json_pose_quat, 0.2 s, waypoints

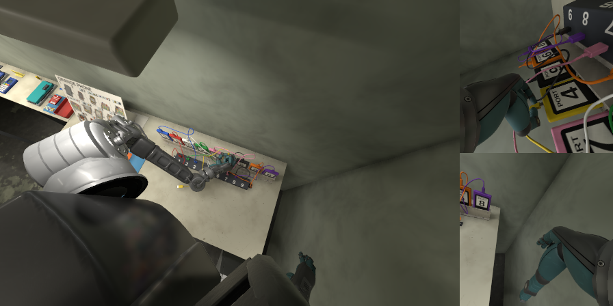R 251 -266 257, -1 0 -100, 100 0 -1, 96, tips 15 -12 123, 21 106 124, 4 106 125, -13 107 122. L 345 256 173, 77 60 -22, -63 76 -13, 0, tips 13 -37 105, 18 -57 109, 7 -45 62, -10 -44 56. Base. Camera 191 42 970, 19 25 -95, 80 -59 0
{"right": {"position": [0.251, -0.266, 0.257], "rotation": [0.003, -0.706, -0.708, 0.005], "gripper": 0.096, "thumb": [0.015, -0.012, 0.123], "index": [0.021, 0.106, 0.124], "middle": [0.004, 0.106, 0.125], "ring": [-0.013, 0.107, 0.122]}, "left": {"position": [0.345, 0.256, 0.173], "rotation": [0.604, -0.302, 0.719, 0.165], "gripper": 0.000, "thumb": [0.013, -0.037, 0.105], "index": [0.018, -0.057, 0.109], "middle": [0.007, -0.045, 0.062], "ring": [-0.010, -0.044, 0.056]}, "base": [0.000, 0.000, 0.000]}

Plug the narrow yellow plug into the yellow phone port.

{"left": {"position": [0.343, 0.255, 0.169], "rotation": [0.614, -0.272, 0.726, 0.149], "thumb": [0.019, -0.053, 0.096], "index": [0.022, -0.040, 0.097], "middle": [0.007, -0.045, 0.063]}}
